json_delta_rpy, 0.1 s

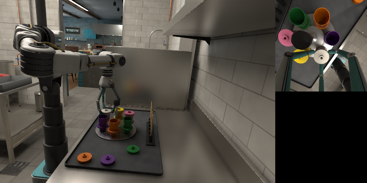R 420 -171 98, -1 0 -100, -100 -3 1, 55, tips 0 -32 198, 29 18 199, -30 19 199. Base. Camera 639 -1026 462, -6 96 -26, 100 8 6

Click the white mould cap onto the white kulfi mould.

{"arm": {"position": {"x": -0.1, "y": -0.1, "z": 8.3}, "grip": 0.39, "thumb": {"thumb_x": 0.0, "thumb_y": -8.5, "thumb_z": 0.0}, "index": {"index_x": 6.3, "index_y": 3.1, "index_z": -0.1}, "middle": {"middle_x": -6.3, "middle_y": 3.1, "middle_z": -0.1}}}
